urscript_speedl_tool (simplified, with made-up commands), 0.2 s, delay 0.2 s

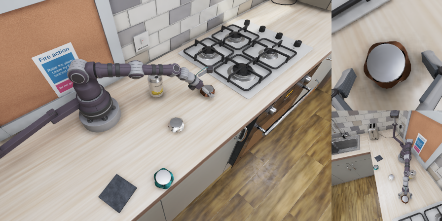R 158 648 651, 61 74 27, 39 1 -92, 91. Camera 671, -4 77 63, 100 5 0

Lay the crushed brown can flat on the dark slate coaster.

speedl(in_tool([0.004, -0.002, 0.002, 0.01, 0.01, 0.00]), a=5)
rq_move(152)
